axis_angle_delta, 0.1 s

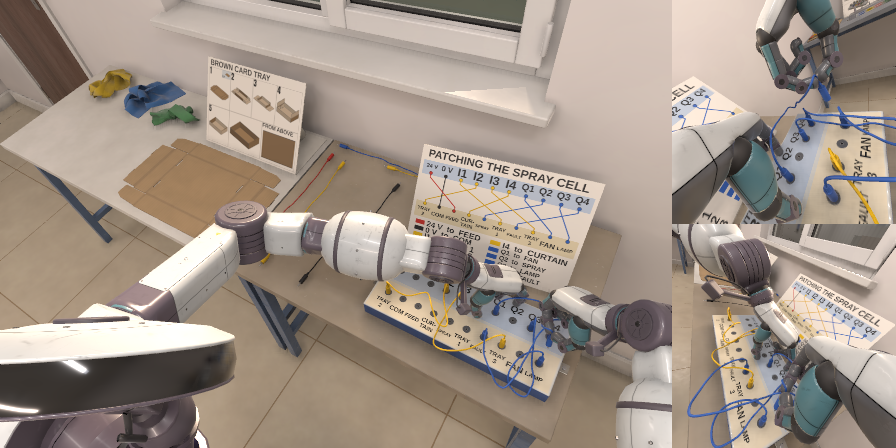R 675 -350 149, -17 14 -98, 71 70 -3, 0, tips 24 45 134, 28 65 136, 9 56 78. L 726 -227 69, 1 -8 -100, -71 70 -6, 49, tips 21 -10 153, 21 -105 155, 9 -55 92. Base. Camera 165 -299 1084, 46 43 -78, 54 -83 -14

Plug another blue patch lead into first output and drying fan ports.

right position: 0.0 0.0 0.0; thumb: 0.0 0.5 -0.2; index: 0.1 -0.6 -0.3; middle: 0.0 -0.1 0.1
left position: 0.0 0.0 0.4; gripper: 4.9; thumb: 0.0 0.1 0.0; index: 0.0 0.0 0.0; middle: 0.0 0.0 0.0
base: 0.0 0.0 0.0
